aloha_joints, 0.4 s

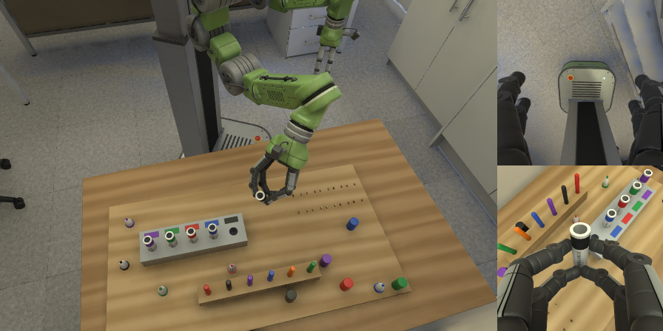R joints 39 -22 82 64 91 133 -85, 314 -585 180, -24 -61 -76, -93 36 1, 15, tips 19 -15 146, 18 16 146, -18 6 143, -18 -6 143. L joints -24 -41 91 65 114 155 -132, 384 60 79, 0 0 -100, 0 -100 0, 126, tips 18 74 147, 18 -74 147, -18 -74 147, -18 74 147. Torso joints 653. Base. Camera 354 -933 831, -13 53 -84, 96 26 2
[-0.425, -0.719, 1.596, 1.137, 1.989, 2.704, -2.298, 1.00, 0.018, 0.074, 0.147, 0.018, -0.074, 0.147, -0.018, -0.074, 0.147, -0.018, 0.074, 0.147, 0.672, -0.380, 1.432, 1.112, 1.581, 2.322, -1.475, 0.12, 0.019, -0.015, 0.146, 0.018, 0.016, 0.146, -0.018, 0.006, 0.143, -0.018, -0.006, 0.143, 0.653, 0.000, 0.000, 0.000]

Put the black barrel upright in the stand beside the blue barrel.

[-0.425, -0.718, 1.595, 1.136, 1.989, 2.704, -2.298, 1.00, 0.018, 0.074, 0.147, 0.018, -0.074, 0.147, -0.018, -0.074, 0.147, -0.018, 0.074, 0.147, 0.688, -0.327, 1.220, 1.101, 1.445, 2.126, -1.163, 0.00, 0.019, -0.006, 0.143, 0.018, 0.003, 0.141, -0.018, 0.004, 0.142, -0.018, -0.003, 0.142, 0.653, 0.000, 0.000, 0.000]
